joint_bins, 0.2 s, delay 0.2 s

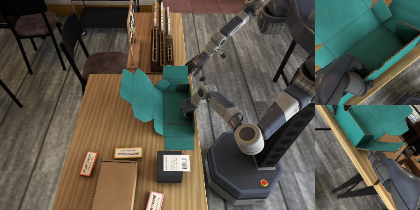R joints 91 77 -124 115 51 -31 17, 379 -278 831, -1 -1 -100, 91 41 -1, 31, tips 55 104 75, 27 145 93, 4 153 102, -18 145 97, -40 122 85. L joints 28 65 -101 90 50 -59 65, 463 3 822, -28 -15 -95, -95 21 25, 0, tips 17 -34 123, 21 -46 124, 3 -45 124, -12 -43 120, -27 -49 109. Torso joints 587. Base. Camera 667 824 1843, -2 -65 -76, -100 3 0

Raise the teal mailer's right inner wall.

126 131 136 116 203 121 42 82 128 128 128 128 127 129 128 128 128 128 128 128 128 128 128 128 128 128 128 127 128 128 0 128 128 128 128 128 128 128 128 128 128 128 128 128 128 128 129 128 128 128
